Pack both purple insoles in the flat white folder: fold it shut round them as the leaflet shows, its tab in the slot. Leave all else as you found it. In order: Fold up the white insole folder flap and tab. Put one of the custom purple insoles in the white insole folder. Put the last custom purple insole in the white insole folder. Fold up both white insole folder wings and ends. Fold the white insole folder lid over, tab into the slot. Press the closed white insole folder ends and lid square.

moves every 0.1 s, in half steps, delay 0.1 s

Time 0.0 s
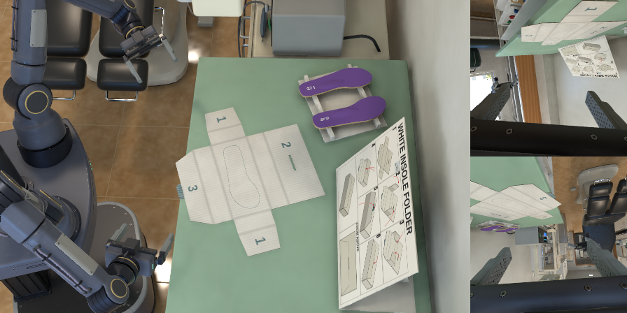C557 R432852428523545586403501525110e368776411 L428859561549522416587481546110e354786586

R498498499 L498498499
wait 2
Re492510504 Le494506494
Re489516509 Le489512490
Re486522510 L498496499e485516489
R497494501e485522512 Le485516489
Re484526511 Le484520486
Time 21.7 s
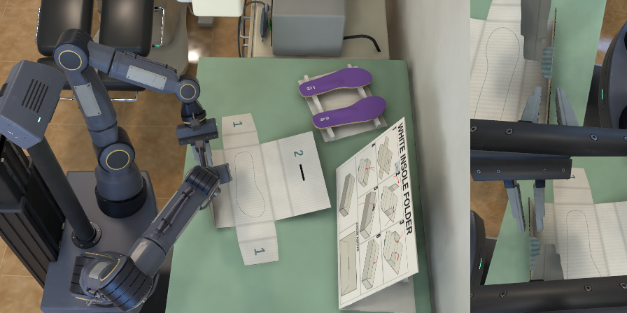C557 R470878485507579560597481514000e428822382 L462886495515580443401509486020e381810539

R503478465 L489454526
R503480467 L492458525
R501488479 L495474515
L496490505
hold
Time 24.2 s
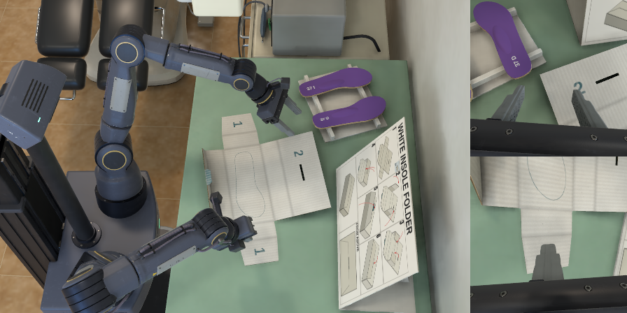C557 R493887438537588529588457521000e410818375 L530881527562577486473503404074e416816548

R522514453489500488500 L572502531496462499505
R522512455489502490500 L569502532496462499500
R522512455489502490500 L569502532498462499506e565526475
R524512455489502490500 L571504532498462499500
R520512458489502490500 L566502531498466499500
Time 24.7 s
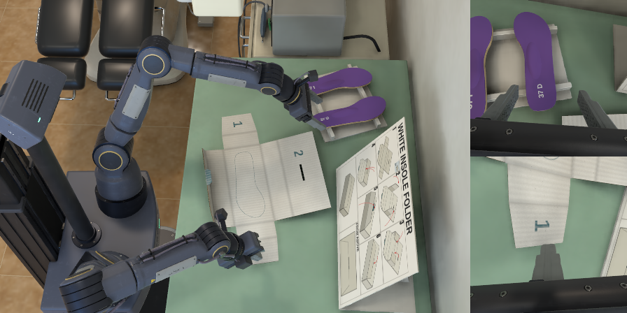C557 R499891426546587520583450525000e409818375 L549882535564577505507501400086e433821542

R511508472 L540500518499478497500
R501502490497500497500 L513498506
R498498499
L497498501500500500500
hold
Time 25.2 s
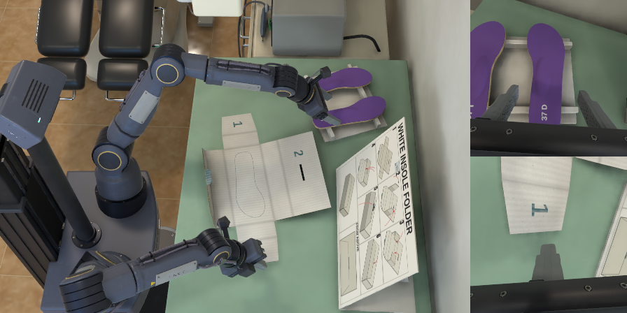C557 R502893421549586516581448527000e408818375 L556883539563576513520500402086e442825538

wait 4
R497498501
hold
hold
hold
L504518501500500500497
L509536503500500500494
L511548506
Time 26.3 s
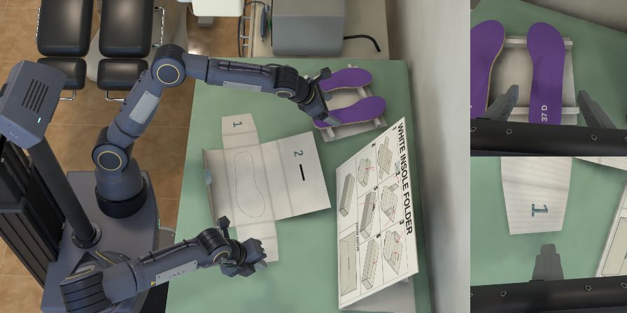C557 R502893421549586516581448527000e408818375 L557885539563577513520500402086e442825538

L509540505500500500467
L506526502
L502510501
hold
L498502499
hold
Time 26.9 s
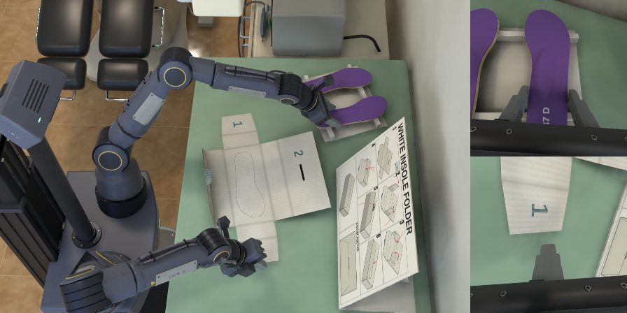C557 R502893421549586516581448527000e408818375 L559892540563577513520500402056e446828538

hold
L485464495500502500500
L470434488500508500500
L458438480500520500500
L454474474500530500500
L453496471500536500500
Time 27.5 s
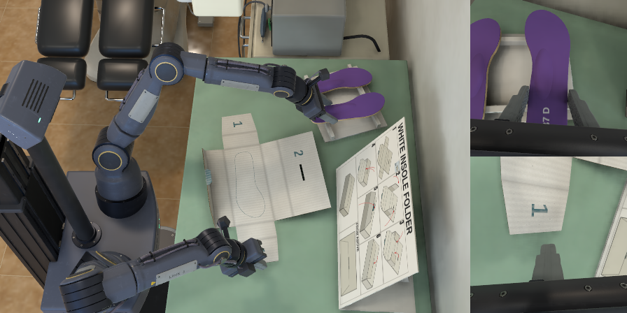C557 R502893421549586516581448527000e408818375 L554883537564577509513500401056e440824539

L451498469500538500500
L449500470500538500500
L447500470500538500500
L447500470500538500500
L447500470498538499500
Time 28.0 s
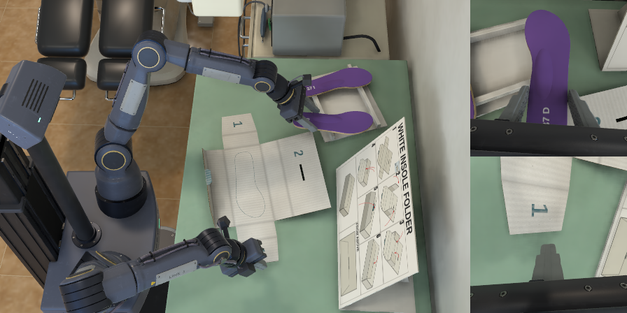C557 R502893421549586516581448527000e408818375 L541883529563577488480500402056e429821548

L447500470498540499500
L449500470500540500500
L447502470500540500500
L445502469500538500500
L446504471500538500500
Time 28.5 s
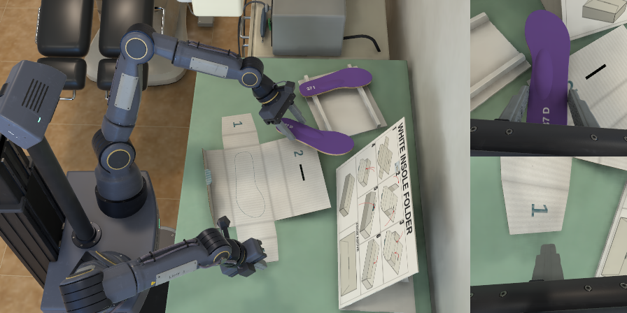C557 R502893421549586516581448527000e409818375 L528884521555576466447500415056e421820554

L446506471500538500500
L446506471500538500500
L444508471500538500500
L444508471499540502500
L444510471499540502500
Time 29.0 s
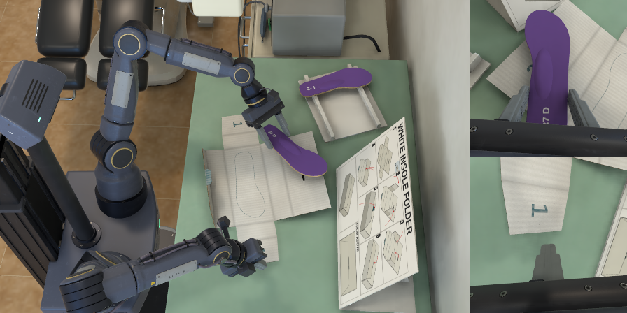C557 R502893421549586516581448527000e409818375 L514886514540577450422501438056e416821558

L444508471500540500500
L444508473500538500500
L442508472500538500500
L443510475500538500500
L443510475500540500500
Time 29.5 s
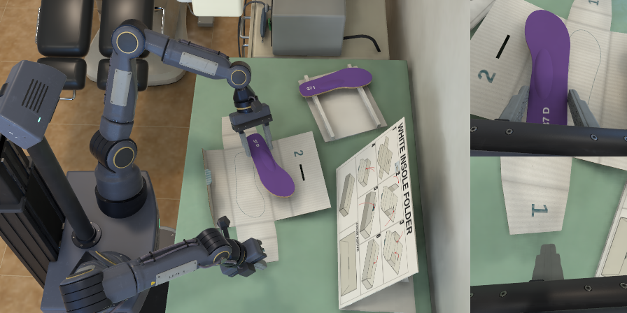C557 R502893421549586516581448527000e409818375 L500888506520577439405500469056e415822560

L447508476499536502500
L467504487499522502500
L485500495
hold
hold
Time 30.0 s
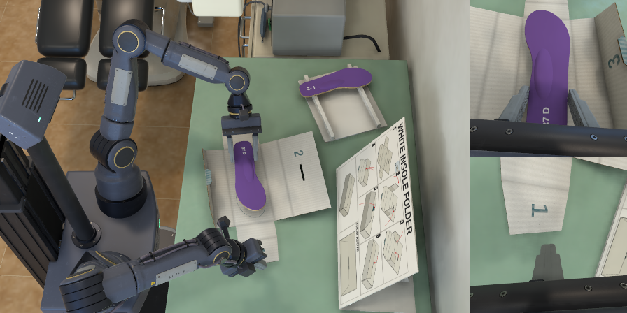C557 R502893421549586516581448527000e409818375 L489890502504577436400500493056e415822561

L499508496e506508508
L499518491
L499524491
L499522491499502497500
L499522491
L499520491500500500524
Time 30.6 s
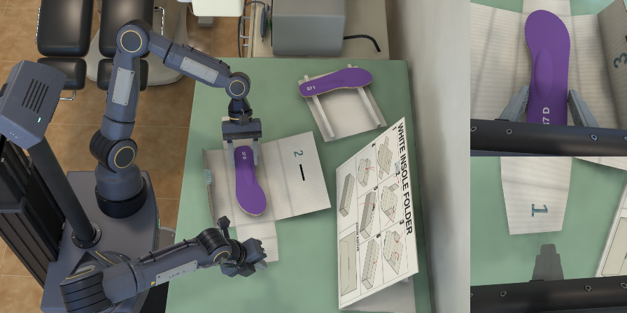C557 R502893421549586516581448527000e409818375 L490895500504577436400500494056e417824562

L500512494
hold
hold
L497498501
hold
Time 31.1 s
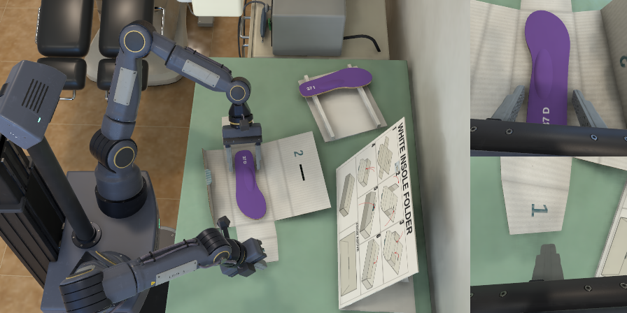C557 R502893421549586516581448527000e409818375 L490898499504577436400500494076e419825563

hold
hold
L497468509500500500503
L498438518500498500505
L508438528500492500500
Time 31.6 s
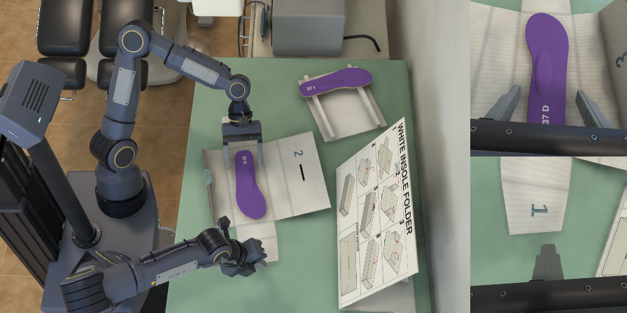C557 R502893421549586516581448527000e409818375 L490894500504577436400500493080e418825563

L520458534500482500500
L533480541500472500500
L538490542500464500500
L542496544500462500500
L542496546500462500500
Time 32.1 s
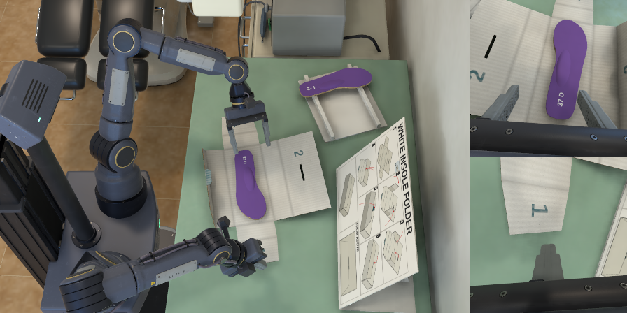C557 R502893421549586516581448527000e409818375 L497886510518577438404500471085e412821560

L542496546500464500500
L542496546501462498500
L542496546501462498500
L542496546500462500500
L540496545500464500500
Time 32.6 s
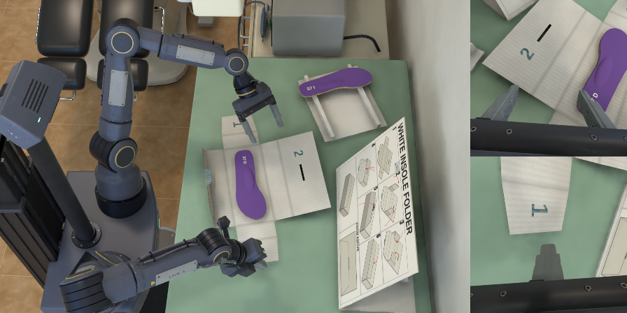C557 R502893421549586516581448527000e409818375 L508885522538577448419500441085e411820559

L542496546501462498500
L541496548501462498500
L539496547500462500500
L539496547500462500500
L539496547502462501500
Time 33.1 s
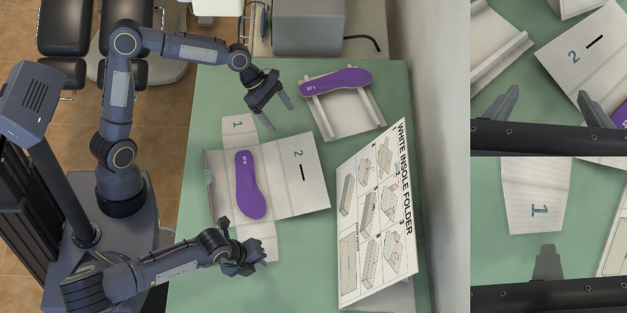C557 R502893421549586516581448527000e409818375 L519885534553577463444500417085e412820558

L540494549502462501500
L540494549501462498500
L538496549501462498500
L537496548500462500500
L538494549500462500500
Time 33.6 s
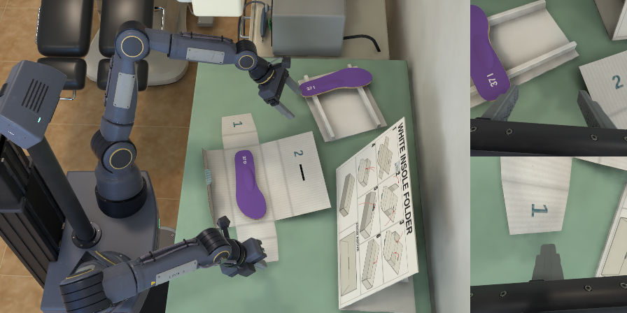C557 R502893421549586516581448527000e409818375 L530884547562577483474500403085e417820556

L538496551500462500500
L535496548503462499500
L535496548501462498500
L537494548500462500500
L535496552500462500500
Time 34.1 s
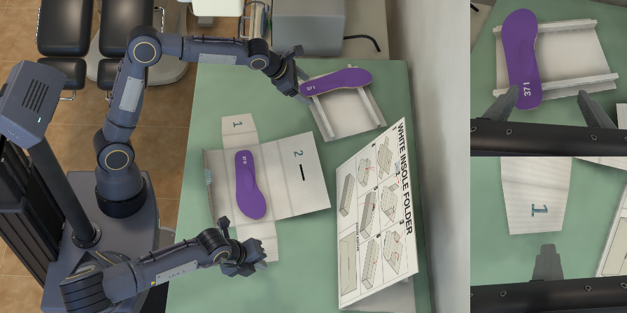C557 R502893421549586516581448527000e408818375 L540883560564577505508500400085e425821552

L534496549500462500500
L531496546500464500500
L520496528502478501500
L507496511503492499500
hold
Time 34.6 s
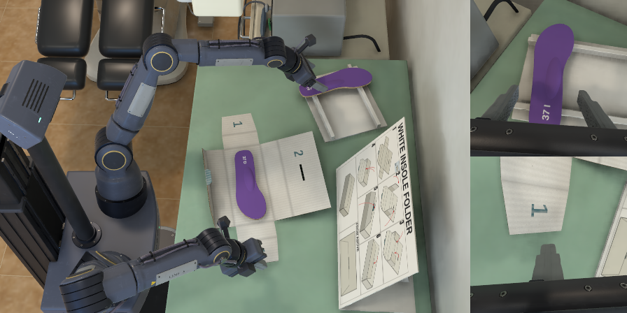C557 R502893421549586516581448527000e408818375 L548883570560577522534500406085e435825548

L496498499
hold
L498502499500500500497
L504516501
L508534503500500500495
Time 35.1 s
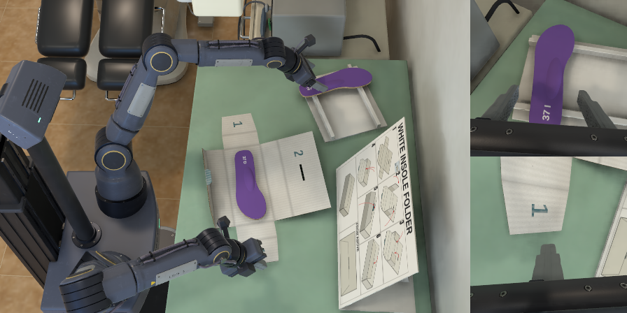C557 R502893421549586516581448527000e408818375 L547883570560577522535500406085e435824547

L509544503
L509542503500500500472
L506528502
L502510501
R498498499 L498502499
